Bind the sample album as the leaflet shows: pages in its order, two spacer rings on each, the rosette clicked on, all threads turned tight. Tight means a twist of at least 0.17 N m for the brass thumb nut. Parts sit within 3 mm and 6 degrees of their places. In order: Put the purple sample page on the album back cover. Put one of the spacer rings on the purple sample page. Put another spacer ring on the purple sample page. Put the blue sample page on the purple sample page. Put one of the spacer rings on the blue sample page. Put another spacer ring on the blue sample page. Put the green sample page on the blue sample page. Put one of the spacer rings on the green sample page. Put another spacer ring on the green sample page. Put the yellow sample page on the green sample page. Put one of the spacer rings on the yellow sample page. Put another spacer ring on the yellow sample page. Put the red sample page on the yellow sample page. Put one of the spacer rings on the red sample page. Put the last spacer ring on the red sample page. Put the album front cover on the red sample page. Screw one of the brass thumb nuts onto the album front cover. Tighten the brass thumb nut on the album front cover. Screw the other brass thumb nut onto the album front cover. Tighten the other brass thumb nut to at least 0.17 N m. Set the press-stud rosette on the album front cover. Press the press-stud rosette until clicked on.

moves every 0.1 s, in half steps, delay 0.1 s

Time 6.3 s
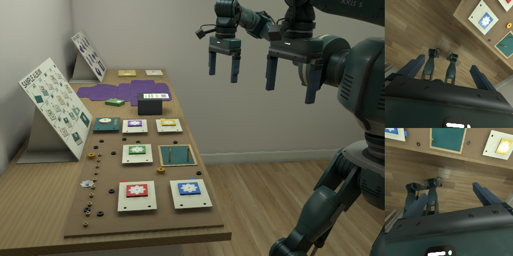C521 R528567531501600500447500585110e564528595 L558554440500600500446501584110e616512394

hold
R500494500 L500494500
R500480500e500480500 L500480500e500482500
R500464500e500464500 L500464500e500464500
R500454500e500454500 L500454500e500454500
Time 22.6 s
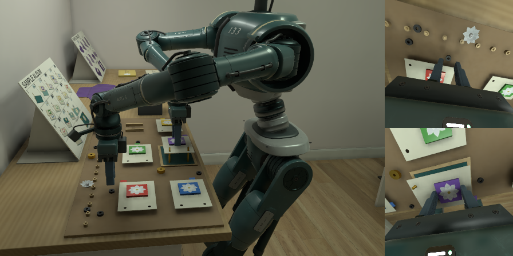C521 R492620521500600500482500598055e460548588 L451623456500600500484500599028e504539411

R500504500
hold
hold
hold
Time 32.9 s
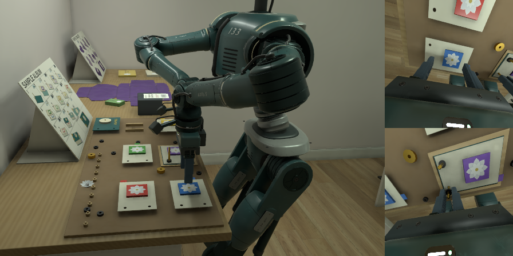C521 R503625505500600500484500599015e462550566 L501614453500600500484500599070e539536392

R500522500500500500513
R500510500
hold
hold
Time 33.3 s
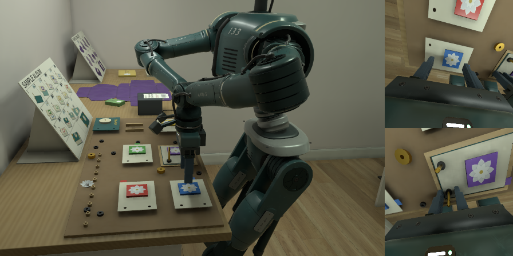C521 R503629505500600500484500599028e462554566 L501614453500600500484500599070e539536392

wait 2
R500472500
R499446502
R492436504
R480440508
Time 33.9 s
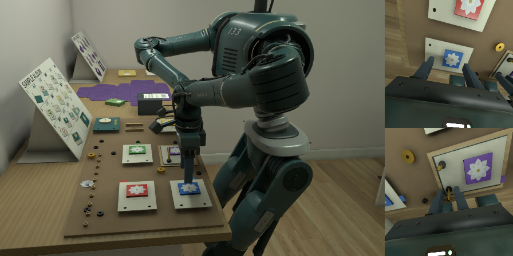C521 R502624505500600500484500599028e462550566 L501614453500600500484500599070e539536392

R450456522
R421474536
R403492544
R399500545
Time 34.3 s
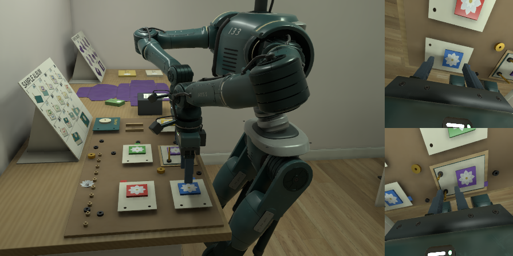C521 R493614509500600500484500599028e460544576 L501614453500600500484500599070e539536392

R398504546
R397506546
R397506546499500502500
R398506546
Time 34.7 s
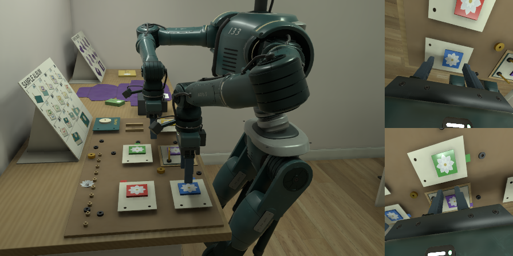C521 R471615519500600500484500599028e460542592 L501614453500600500484500599070e539536392

R399506545
R399506545 L502504501
R398506546 L505524510
R400504547 L508544518
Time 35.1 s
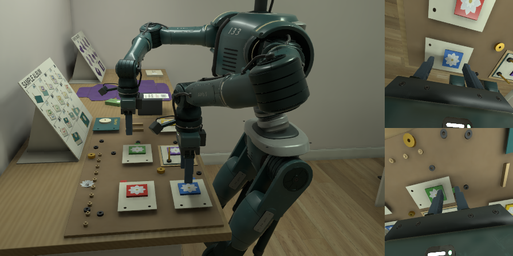C521 R449616528500600500484500599028e462542600 L501614453500600500484500599070e539536392

R403504544 L508550520
R409504542 L507542515
R429504532 L505524510
R454504522
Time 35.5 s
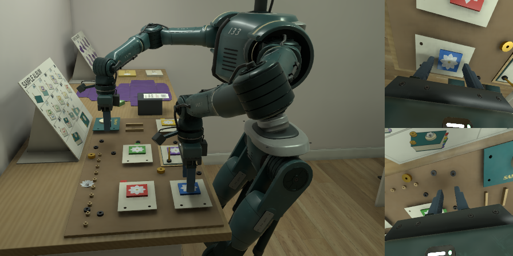C521 R428617537500600500484501599028e463543602 L503624456500600500484500599070e533540394

R478502509 L500500500
hold
hold
L500500500
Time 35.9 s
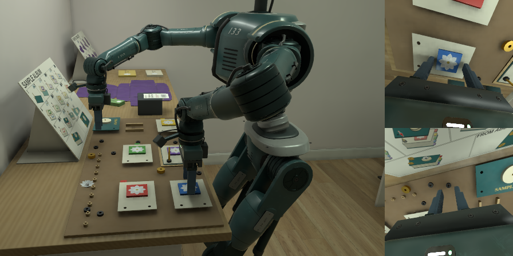C521 R422618540500600500484500599028e462544601 L503625457500600500484500599070e532540394

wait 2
L501506498
L501512498500498500500
L501512498
L500510500500498500482e504516499
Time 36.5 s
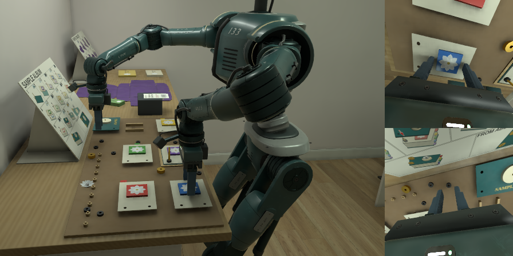C521 R422618540500600500484500599028e462544601 L503626456500600500483500599070e532541394

Le505510498
hold
hold
hold
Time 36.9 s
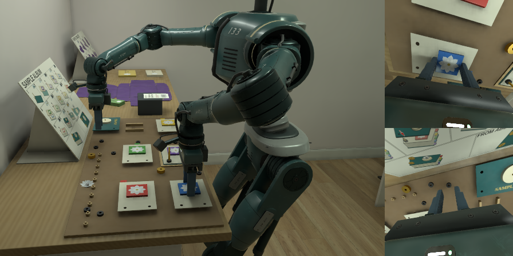C521 R422617540500600500484500599028e462543601 L503627456500600500483500598056e533542394

hold
L500500500500500500496
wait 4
L500480506
L496458518
L484450550
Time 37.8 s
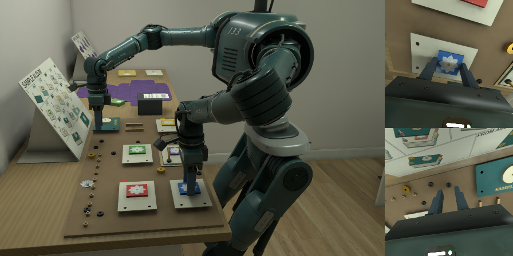C521 R422618540500600500484500599028e462544601 L503626457500600500483500598055e533542394

L475456580
L471466598501502498500
L469474604e381490578
Re500492500 L470482608
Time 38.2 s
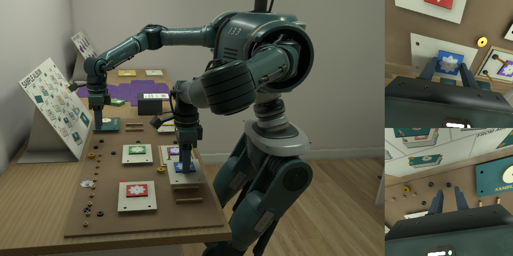C521 R422618540500600500484500599028e462544601 L499616472500600500483500599055e516540402

L468486607
L468490607
L468494607
L469496606
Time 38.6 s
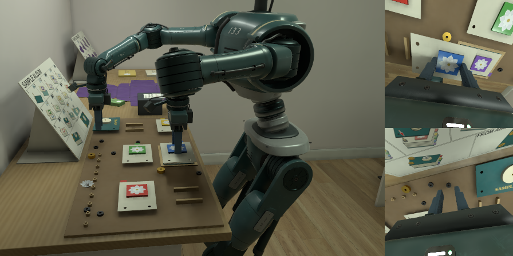C521 R422618540500600500484500599028e462543601 L492613494500600500483500599055e494540422

L471498598
L477504575
L485510548
L493508521
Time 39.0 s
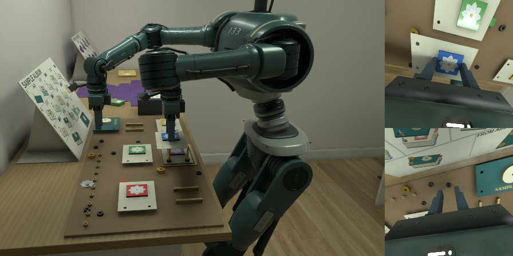C521 R422618540500600500484500599028e462543601 L486613514500600500483500599055e484542441

L498502506
hold
hold
L500500500
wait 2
L511502506
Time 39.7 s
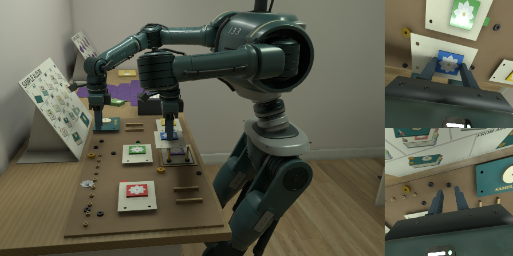C521 R422618540500600500484500599028e462543601 L485614517500600500483500599055e483543444

L519502511
L524502515e494496517
L522504514
L516504510
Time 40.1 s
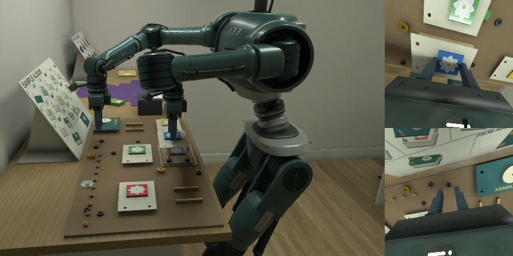C521 R422618540500600500484500599028e462543601 L489614520500600500483500599055e482543447

L511504506
L506506502
L502506501
L500508500
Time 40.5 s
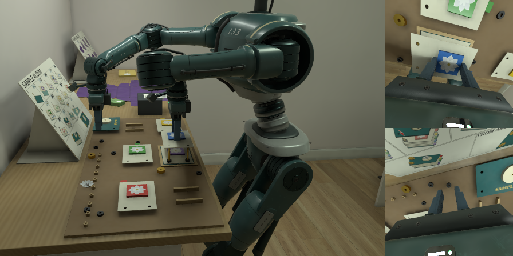C521 R422618540500600500484500599028e462543601 L491615521500600500483500599055e482544448

L500508500
L500506500
hold
hold
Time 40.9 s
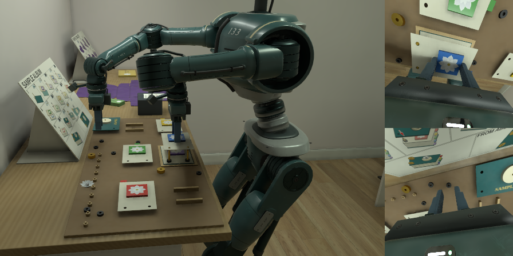C521 R422618540500600500484500599028e462543601 L491617521500600500483500599055e482545448

hold
L497508501
L495516502
L500514500
L504506495
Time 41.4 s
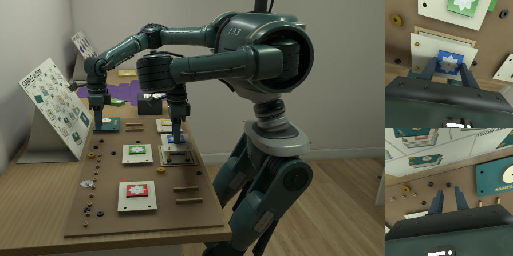C521 R422618540500600500484500599028e462543601 L490619521500600500483500599055e482546448

L503504499
L497504503
L497504503
L500504500
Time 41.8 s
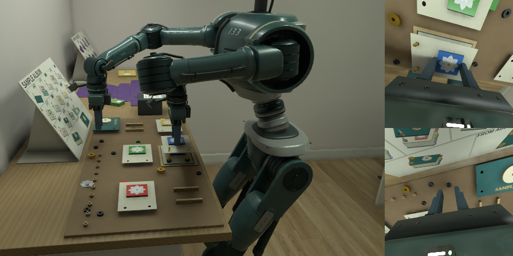C521 R422618540500600500484500599028e462543601 L491620521500600500483500599055e482547448

hold
hold
L501500498
hold
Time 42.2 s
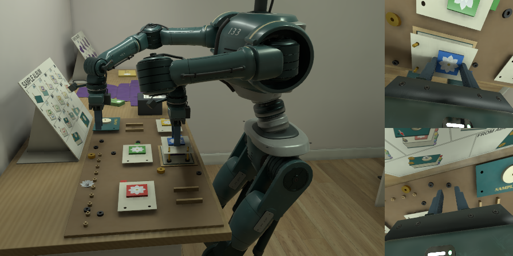C521 R422618540500600500484500599028e462543601 L491620521500600500483500599055e482547448

L500502500
L500518500
L500534500
L500534500
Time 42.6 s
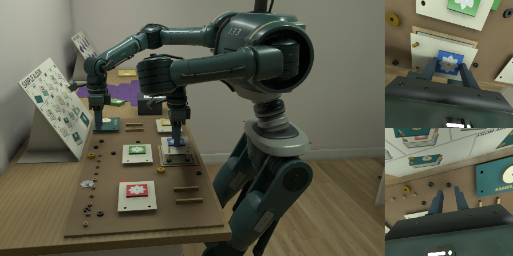C521 R422618540500600500484500599028e462543601 L491622521500600500483500599055e482548448

L500524500500500500513
hold
hold
L500500500
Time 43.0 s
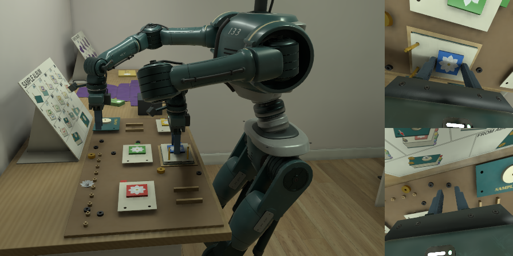C521 R422618540500600500484500599028e462543601 L491627521500600500483500599068e483551449

hold
hold
L501476498500500500460
L498450493
L488438474
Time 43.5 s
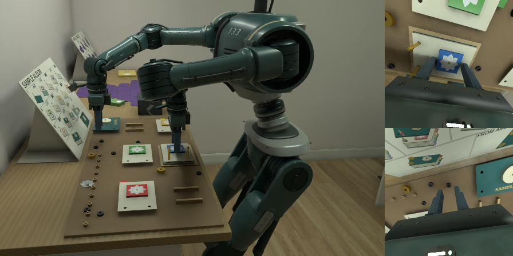C521 R422618540500600500484500599028e462543601 L491624520500600500483500599059e483550448

L478444454e512456449
L466464428e524464426
L458486410e537476415
L455500399e544484412
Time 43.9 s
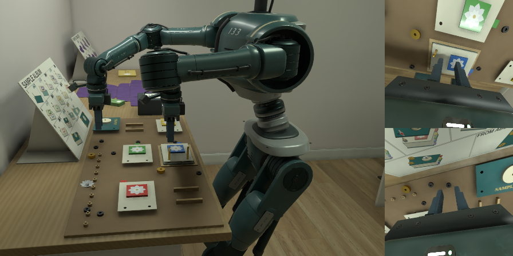C521 R422618540500600500484500599028e462543601 L485614509500600501483499599028e485542438

L455506399
L455510401
L453508400
L455512399
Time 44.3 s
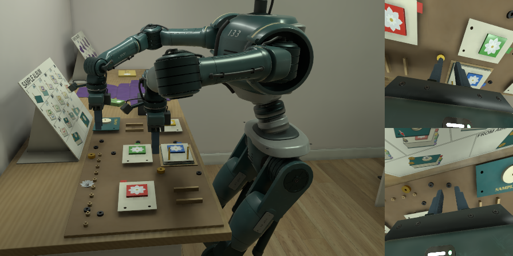C521 R422617540500600500484500599028e462543601 L474615485500600501483499599028e499540416

L455512401499500502500e550494450
L455512401e544494460
L455512401e539498467
L455512401e535502472
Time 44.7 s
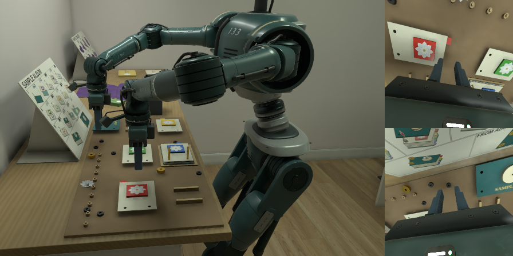C521 R422618540500600500484500599028e462543601 L465618463500600501483499599028e509539407

R500504500 L455512399e532504477
R504524499 L455512399e526500482
R507546498 L455514401
R509552499 L456520408497500501500
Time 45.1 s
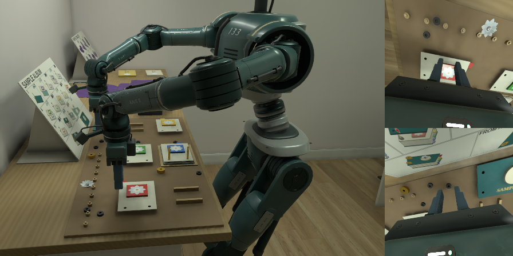C521 R423621540500600500484500599028e462544601 L457620445500600501483499599028e514540403

R504542499 L462530416
R504526501502500501500 L475534444
L487534472
L494520492
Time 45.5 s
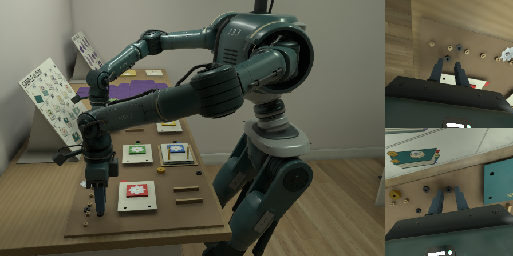C521 R424628540500600500484500599028e462548600 L450627430500600500483500599028e514543403

R500500500 L499508497
hold
L500500500
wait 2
R498506499
R498512499
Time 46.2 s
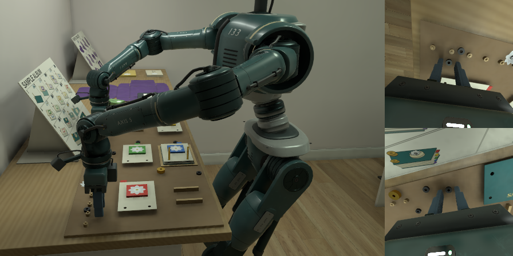C521 R424628540500600500484500599028e462548600 L450628429500600500483500599028e514544403

R498514499
R500510500500500500483
hold
hold
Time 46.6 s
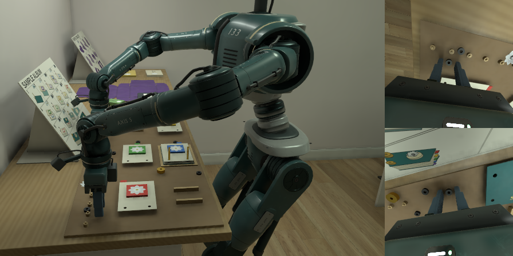C521 R423631540500600500484500599026e462550599 L450628429500600500483500599028e514544403

hold
hold
hold
R506480496
R514462490
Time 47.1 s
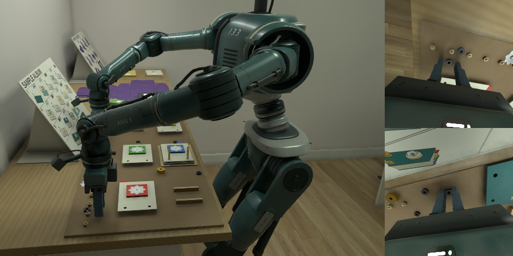C521 R424631540500600500484500599015e462550599 L450628429500600500483500599028e514544403

R539454474
R566460458
R583468447
R589478442
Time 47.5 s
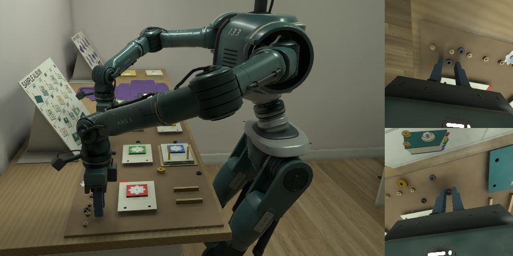C521 R431623535499600500484499599015e462545600 L450628429500600500483500599028e514544403

R589484441
R589486441e492490463
R591486441e492490457
R591484441e493492455
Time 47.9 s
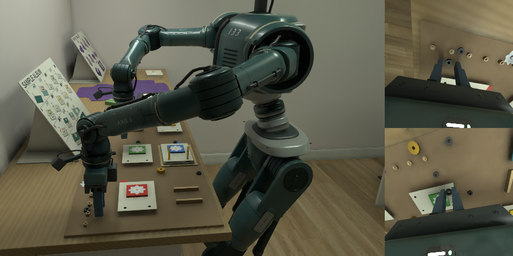C521 R450618523499600501484499599015e461543594 L450628429500600500483500599028e514544403

R591484441 L500500500
R589484442
R586488444
R580492448
